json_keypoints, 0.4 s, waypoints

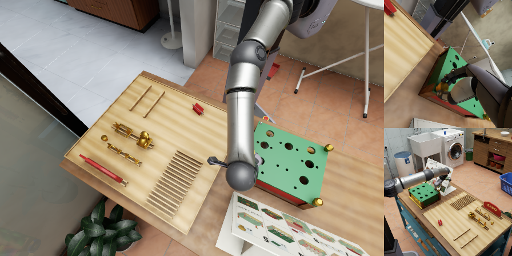R 376 -492 119, 0 0 -100, -30 95 0, 18, tips 14 22 104, 21 53 106, 5 53 105, -8 36 47. Base. Camera 466 -729 748, -43 23 -88, 51 86 -3
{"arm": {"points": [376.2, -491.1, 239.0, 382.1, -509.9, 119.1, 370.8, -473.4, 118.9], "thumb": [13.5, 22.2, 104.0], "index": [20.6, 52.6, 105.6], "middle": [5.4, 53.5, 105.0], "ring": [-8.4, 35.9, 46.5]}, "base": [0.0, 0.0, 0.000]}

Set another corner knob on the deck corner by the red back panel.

{"arm": {"points": [378.7, -491.7, 238.4, 370.6, -499.5, 118.4, 385.6, -482.4, 118.5], "thumb": [13.9, 34.1, 101.0], "index": [19.3, 46.9, 104.1], "middle": [5.1, 48.3, 103.2], "ring": [-8.4, 35.5, 46.9]}, "base": [0.1, -0.1, 0.000]}
